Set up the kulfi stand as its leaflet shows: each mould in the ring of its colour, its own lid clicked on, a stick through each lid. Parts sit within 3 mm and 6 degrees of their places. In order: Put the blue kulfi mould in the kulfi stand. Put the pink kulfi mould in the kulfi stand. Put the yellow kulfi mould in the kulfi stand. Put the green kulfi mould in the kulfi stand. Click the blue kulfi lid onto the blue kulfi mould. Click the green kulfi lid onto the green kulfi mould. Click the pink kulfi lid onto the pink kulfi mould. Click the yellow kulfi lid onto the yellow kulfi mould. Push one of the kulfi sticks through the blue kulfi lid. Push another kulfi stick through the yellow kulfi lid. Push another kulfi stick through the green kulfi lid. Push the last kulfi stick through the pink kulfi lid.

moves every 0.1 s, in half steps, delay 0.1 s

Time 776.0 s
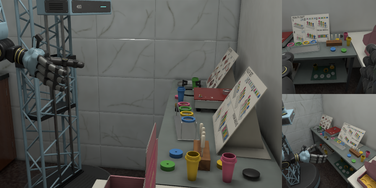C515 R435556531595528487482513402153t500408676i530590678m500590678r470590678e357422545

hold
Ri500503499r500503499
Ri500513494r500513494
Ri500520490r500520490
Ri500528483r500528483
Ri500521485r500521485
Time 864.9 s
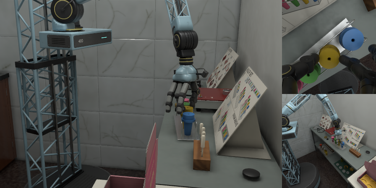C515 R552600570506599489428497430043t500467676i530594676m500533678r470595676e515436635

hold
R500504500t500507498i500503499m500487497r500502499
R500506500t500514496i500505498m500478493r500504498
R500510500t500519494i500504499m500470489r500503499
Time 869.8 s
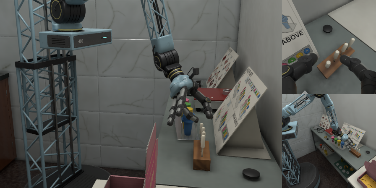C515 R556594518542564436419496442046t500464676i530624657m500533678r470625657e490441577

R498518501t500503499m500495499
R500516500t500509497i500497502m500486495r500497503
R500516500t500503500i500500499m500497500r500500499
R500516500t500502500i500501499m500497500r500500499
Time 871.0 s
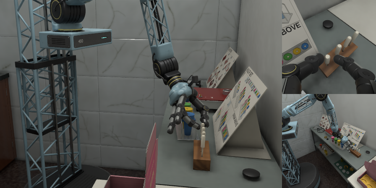C515 R555601519542564436419496442020t500477676i530625657m500521678r470623659e492447574

R504500498
R508500498
hold
hold
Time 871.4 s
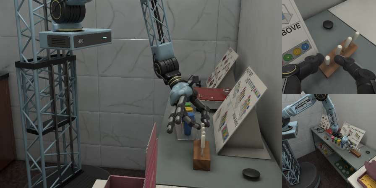C515 R556601518542564436419496442021t500477676i530625656m500521678r470625656e492447575

hold
Rt500503500m500497500
Rt500505500m500495500
Rt500505500
Rt500505500m500495500
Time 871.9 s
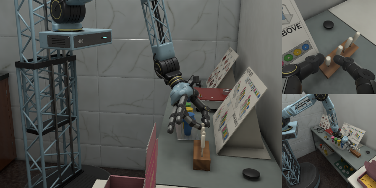C515 R556601518542564436419496442017t500479676i530625657m500519678r470625656e492447575

Rt500505500m500495500
Rt500502500m500499500
Rt500502499i500499501m500496498r500498501
Rt500505498i500495505m500491496r500494505
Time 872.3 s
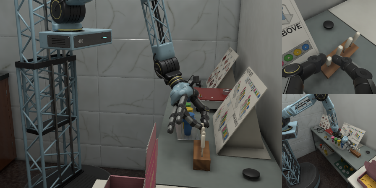C515 R556601518542564436419496442010t500483676i530625657m500516679r470625656e492447575

Rt500507497i500493506m500488495r500493506
Ri500493506r500492506
R500486500t500508497i500492506m500489496r500492506
R500466500i500492506r500492506
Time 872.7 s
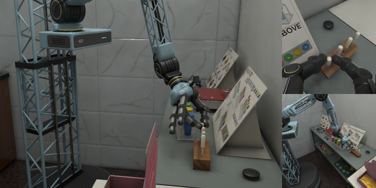C515 R556601518542564436419496442008t500484676i530619662m500515678r470618662e492447575

R500436504500498500500i500492506r500492505
R497412512500496500500t500507497i500492505r500492505
R494404534500494500500i500492505r500492505
R488416563500492500500i500493504r500492505
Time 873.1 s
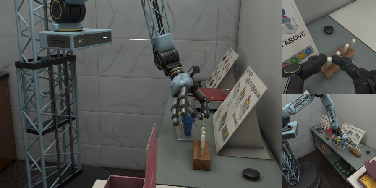C515 R556590520543564437420496441008t500484676i530609669m500515678r470608669e488437578

R484434589500490500500i500493504m500488496r500492504
R480450602500490500500i500494503r500493504
R481464604500490500500i500495502r500494503
R482472597500490500500
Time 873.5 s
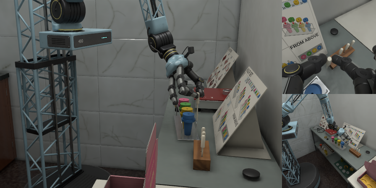C515 R553575536548564440424496436008t500484675i530601674m500515678r470599674e482422588

R487480579500492500500i500496502m500488495
R489486556
R493492532
hold
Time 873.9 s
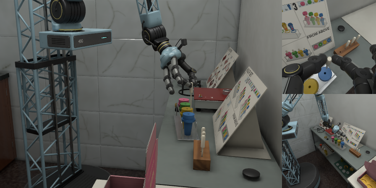C515 R550570553551564442427496432008t500484675i530596676m500515678r470595676e481415594

hold
hold
R501512502502498504500
R501526502503498507500
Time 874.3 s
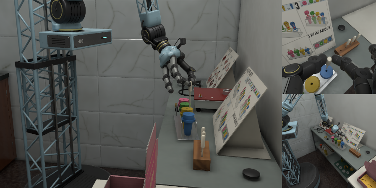C515 R549570554551564442427496432008t500484675i530595676m500515678r470595676e481415595

R503530501
R500526500502500504500
R498520501
R498518501
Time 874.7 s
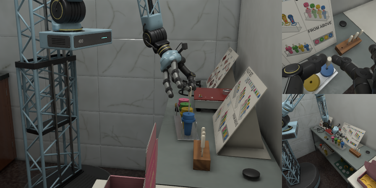C515 R550575554549567443428494431008t500484675i530595676m500515678r470595676e484418594

R500524500
R500530500
R500540500
R500548500
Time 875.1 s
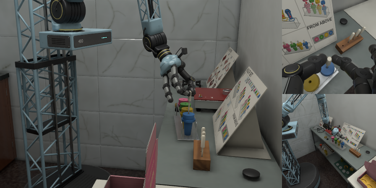C515 R549581555549567444428494431008t500484675i530595676m500515678r470595676e486422592

R500552500e530546484
R500548500
R499536503
R500524500
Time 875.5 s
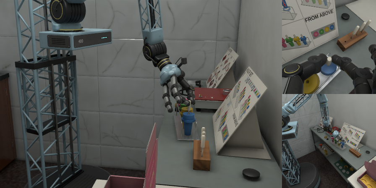C515 R550591555549567444428494431008t500484675i530595676m500515678r470595676e492431588

R500514500
R500508500
hold
hold
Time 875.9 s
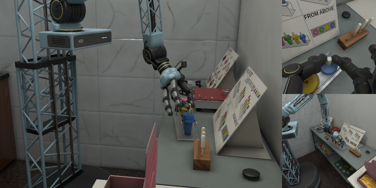C515 R550594555549567443428494431008t500484675i530595676m500515678r470595676e493434587

hold
R500500500500502500500t500503499m500494498
Rt500501500m500499500
R500500500500502500500t500499500m500501500
hold
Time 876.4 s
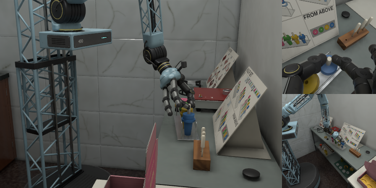C515 R550594554548567443427494432009t500483676i530595676m500515678r470595676e494435587

R500500500500502500500t500499500m500501500
R500496500t500499500
R501482502t500495500i500502499m500504500r500502499
R499464498t500495500i500515491r500515492
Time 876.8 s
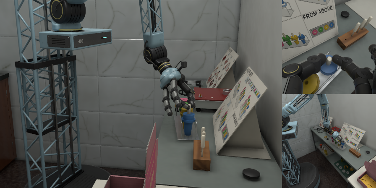C515 R550594554547567443426494433012t500482676i530595676m500517678r470595676e494434587

R501446479i500519489r500520488
R504442456499500498500i500519488r500520487
R508462428i500516489r500515489
R509490407499502498500i500511491r500510492
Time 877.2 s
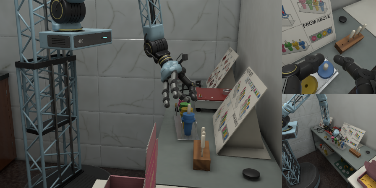C515 R550584551548566442426494433020t500477676i530613666m500520678r470613666e488426589

R512512399r500506495
R510520400499500498500i500502498r500504497
R507524402498500496500i500503497
R508526404i500503497
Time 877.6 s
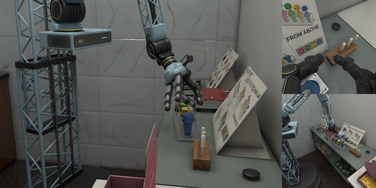C515 R553585531548566442426495433020t500477676i530620661m500521678r470624658e484430581

R508524414i500503497
R508518428499500498500i500503497
R504514447i500506494
R504510465
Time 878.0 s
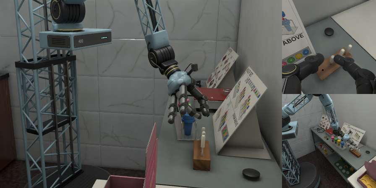C515 R554590513548565441425495434021t500477676i530618663m500521678r470625657e482438572

R501504484499500498500
hold
hold
hold
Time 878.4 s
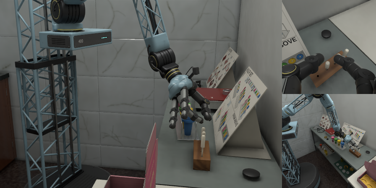C515 R555591508549564441425496434021t500477676i530619662m500521678r470625657e481440569

R503516501
R503532501
R501542502
R500540500
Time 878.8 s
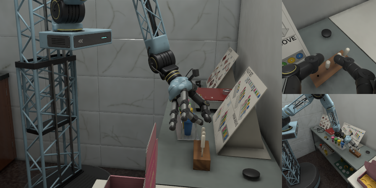C515 R555594508549564441425496434021t500477676i530619662m500521678r470625657e482443568

R500530500
R500522500
hold
hold
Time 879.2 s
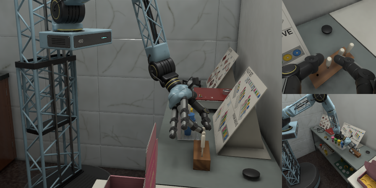C515 R555600508549564441425496434021t500477676i530619662m500521678r470625657e483448565

hold
Rt500504500m500496500
Rt500505500m500494500
Rt500505500
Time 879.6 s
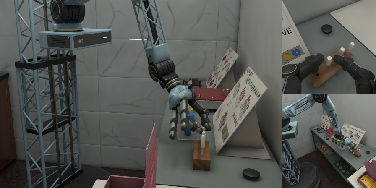C515 R555601508549564441425496434017t500479676i530619662m500519678r470625657e484449565

Rt500505500m500494500
Rt500505500m500494500
Rt500502499i500505495m500495498
Rt500504498i500503497m500491496r500497502
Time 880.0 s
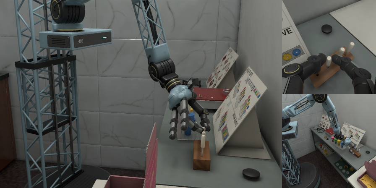C515 R555601508549564441425496434010t500483677i530619662m500515680r470625657e484449565

Rt500507496i500498501m500487493r500492506
R500490500i500495504m500488495r500493506
R500470500t500509497i500495504m500488495r500492506
R499444503i500497502r500492506e491450524
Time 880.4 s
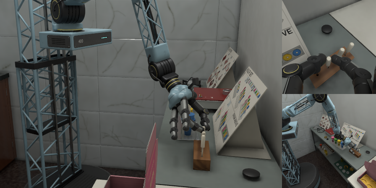C515 R555600508549564441425496434008t500483675i530612667m500514678r470618663e483448565

R502418508i500497502r500492506
R506410526t500508497m500487495r500492505
R509422557503498501500i500497502r500492505
R515442584502496499500r500493504
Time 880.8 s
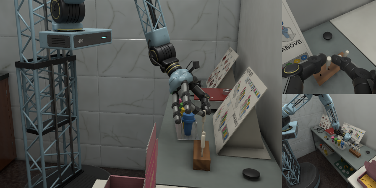C515 R556584512549564441425496433008t500483676i530609670m500514678r470608670e481436572

R519460597500494500500r500492504
R520474603498494501500
R521480605500494500500i500499501r500495503
R515482608500494500500r500495502
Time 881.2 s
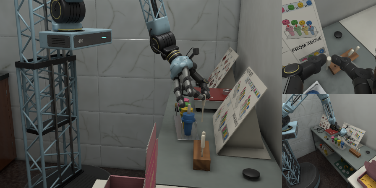C515 R559576532552564443428496430008t500483676i530607671m500514678r470599674e482425583

R508484607501494502500i500500499
R495484606500494500500
R483484605500494500500e506472550
R469484594500496500500
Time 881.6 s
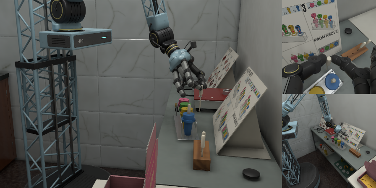C515 R559573554554564446431496427008t500483676i530602674m500514678r470595676e485420593

R461486580500496500500
R462490560
R470494540
R482498522501498502500
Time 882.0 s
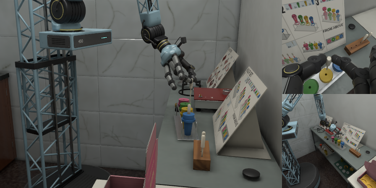C515 R552570570556564447433496426008t500483676i530601674m500514678r470595676e484414600

hold
hold
R499500498
hold
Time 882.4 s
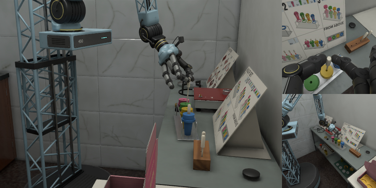C515 R550570571556564447434496425008t500483676i530601674m500514678r470595676e483413602

R498506501499500498500
R499520503496500497500
R499528503494500496500
R501528502
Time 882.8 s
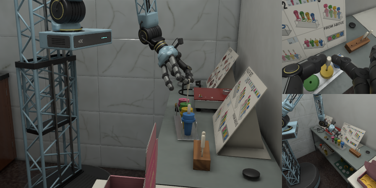C515 R550572572556563447434496425008t500483676i530601674m500514678r470595676e485415600

R500522500
R499518498
R500522500
R500528500
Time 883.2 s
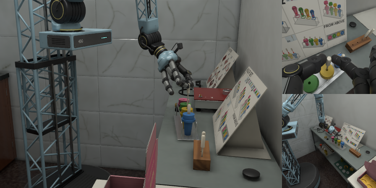C515 R550577572557562446434495425008t500483676i530601674m500514678r470595676e489420598

R498536501
R497544499
R500550500
R500550500
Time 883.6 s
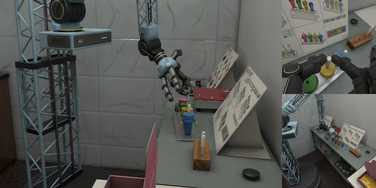C515 R550585572557562446434495425008t500483676i530601674m500514678r470595676e493427595

R500542500
R498530501
R500520500
R500512500
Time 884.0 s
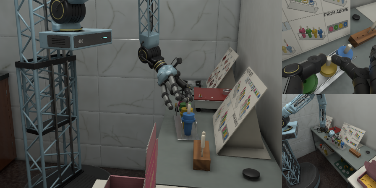C515 R550593572557562446434495425008t500483676i530601674m500514678r470595676e498436592

hold
hold
hold
R501500502500502500500t500504499i500504498m500493498
Rt500499500i500501500m500499500
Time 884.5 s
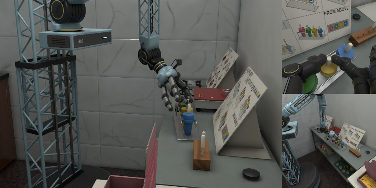C515 R550594572557562446434495425008t500483676i530601674m500514678r470595676e499437591

Rm500501500
R500500500500502500500
Rt500499499m500501499
R500498500t500499500i500503498r500502499
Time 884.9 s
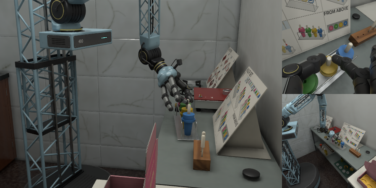C515 R550594572556562445433495426011t500482676i530600675m500516679r470595676e499437592

R498480501t500495500i500507496m500506499r500507497
R498460496500502500500t500495500i500513492r500518490
R501442475500506500500i500517488m500504500r500520488
R503440450500512500500t500498500i500512492r500518488
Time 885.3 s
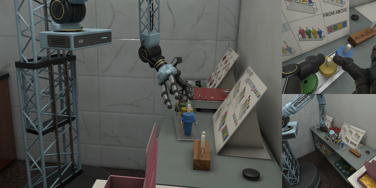C515 R550590572556562444432495427019t500478676i530604673m500520678r470602673e497434593

R505458420500516500500i500514489r500513491
R505484403500518500500r500508493
R506504395502520499500r500505496
R505514394503522501500i500504496
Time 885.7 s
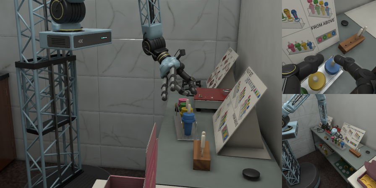C515 R551581557550561439425495434022t500477676i530620661m500521678r470622660e491426593

R505516394501522502500
R506518395500522500500i500502498
R505518394500522500500e510530480
R503518395500522500500e515532484
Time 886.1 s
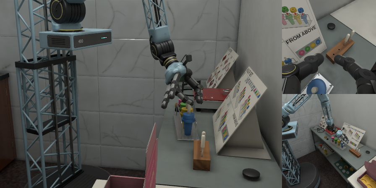C515 R552585535540562433416496446022t500477676i530624657m500521678r470625657e491431587

R506516395500522500500e514536482
R508518399500520500500
R504516405500518500500
R502514420500514500500
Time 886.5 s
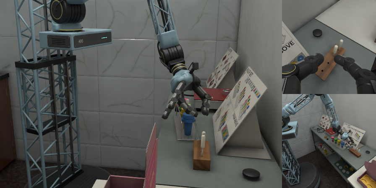C515 R553588513529563428408496460022t500477676i530625657m500521678r470625657e493439583

R503508441500508500500
R502506462500504500500
R500502480
hold
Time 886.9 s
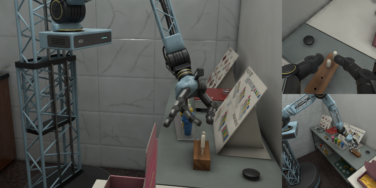C515 R554591500524563426406496467022t500477676i530625657m500521678r470624657e494444579

hold
R500516500
R502532499
R502542499
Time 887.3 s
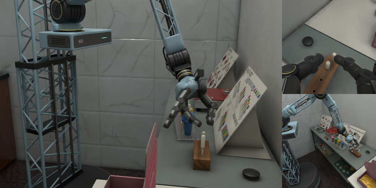C515 R554592499524563426406496467022t500477676i530625657m500521678r470624657e495445579

R502538499
R498530501
R498520501
R500510500
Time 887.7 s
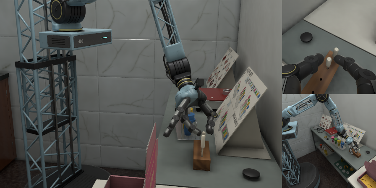C515 R554600499524563426406496467022t500477676i530625657m500521678r470624657e497452576

hold
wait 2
Rt500503500m500497500
Rt500505500m500495500
hold
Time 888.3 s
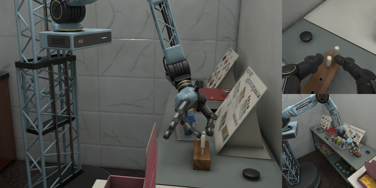C515 R554601499524563426406496467021t500477676i530625657m500521678r470624657e497453576

Rt500505500m500495500
Rt500505500m500495500
Rm500495500
Rt500501499i500499501m500497498
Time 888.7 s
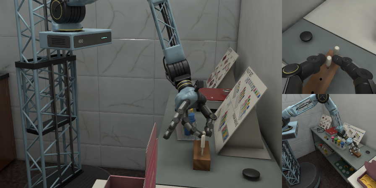C515 R554601499524563426406496467011t500482676i530625657m500516678r470624657e497453576

Rt500504498i500495504m500492496r500497502
Rt500507497i500493506m500488495r500493506
R500500500500502500500i500492506m500489496r500493506
R500488500i500492506r500492506
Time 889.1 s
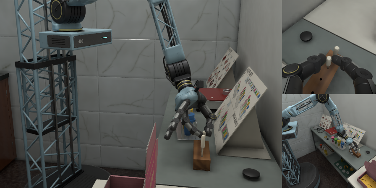C515 R554601499524563426406496467009t500482676i530621660m500514677r470621660e497453576

R501468502t500508497i500492506r500492506
R500440504500498500500i500492505r500492506
R500416509i500492505r500492505
R503410530501496502500t500507497i500492505r500493505
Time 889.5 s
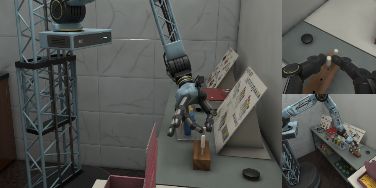C515 R554595499524563426406497467008t500483676i530611667m500514678r470612667e496448578

R509424562501492502500i500492505
R514448591500488500500i500492505r500496502
R518466604500488500500i500492504r500501499
R518478609500488500500
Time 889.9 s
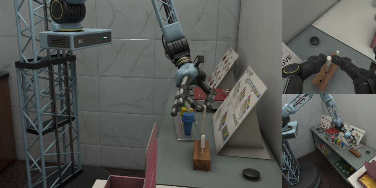C515 R556579510528563427408496462008t500483675i530601673m500514678r470605672e491433586

R516486610500486500500r500498501
R516488610500486500500i500498501
R516490610500486500500
R517488611500484500500
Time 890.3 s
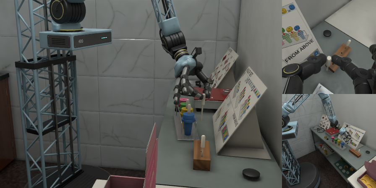C515 R559576533534563430412496453008t500483675i530596676m500514678r470604673e492426594

R514488610500484500500r500498501
R507488609500486500500
R499488611500486500500
R488490610501486502500r500498501
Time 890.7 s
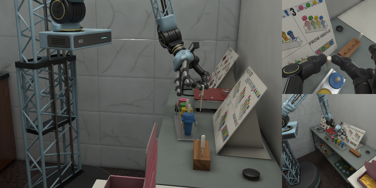C515 R562573556542562434417496444008t500483675i530595676m500514678r470601674e493421603

R478488608501486502500
R466488598500488500500
R462490589500490500500
R465492567500494500500
